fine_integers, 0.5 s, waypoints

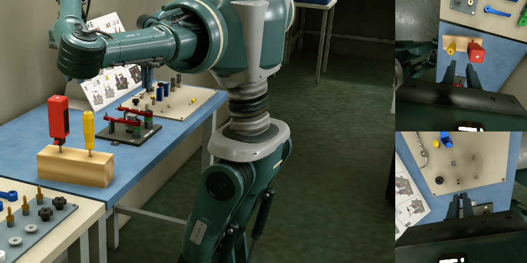R 447 -172 96, 0 1 -100, -99 -16 0, 9. L 314 329 276, 0 0 -100, 99 16 0, 25. Base. Camera -663 1384 734, 46 -80 -39, -86 -52 4
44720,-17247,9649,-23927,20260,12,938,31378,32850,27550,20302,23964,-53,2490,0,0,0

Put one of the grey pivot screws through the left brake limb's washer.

35150,701,11660,-23952,20266,37,41,31410,32847,27607,20303,23960,-51,2490,-3,-5,4
